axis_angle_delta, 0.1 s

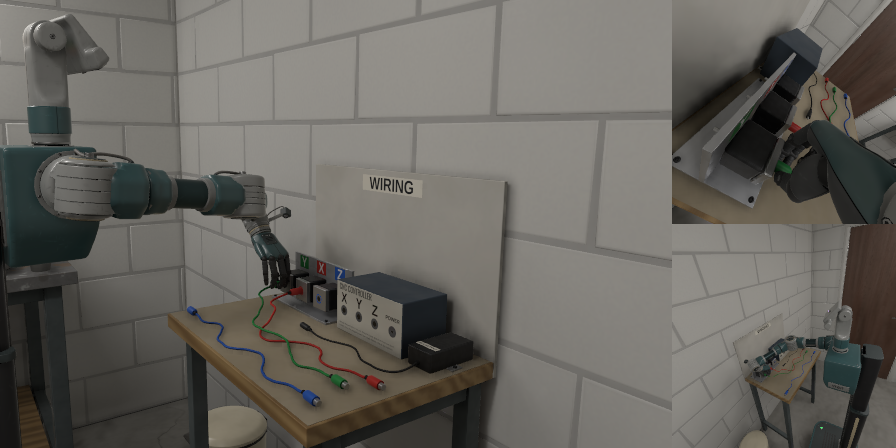R 605 13 58, 8 -1 -100, -11 -99 0, 10, tips 13 36 123, 23 60 126, 6 61 126, -12 55 122, -28 55 109. Base. Camera -242 -1167 459, 66 74 -16, 75 -66 1

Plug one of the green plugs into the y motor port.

position: -0.3 0.1 -0.1; rotation: -0.15 0.98 -0.09 0.6; gripper: 0.0; thumb: 0.6 3.2 -1.5; index: -0.3 -1.9 -0.8; middle: -0.1 -1.0 -0.5; ring: 0.0 0.0 -0.1; little: -0.1 0.5 0.1
base: 0.0 0.0 0.0
